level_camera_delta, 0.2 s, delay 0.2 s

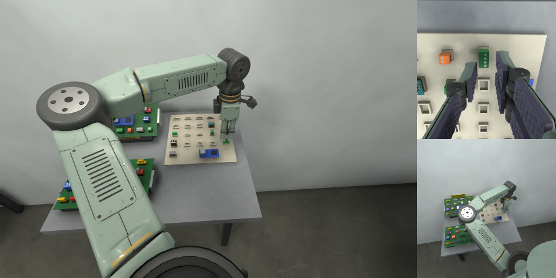R 61 464 473, 0 100 -1, 6 -1 -100, 21. Base. Camera 529, 0 72 69, 100 0 0

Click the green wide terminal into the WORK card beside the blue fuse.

R504507504501500499500 B500500500
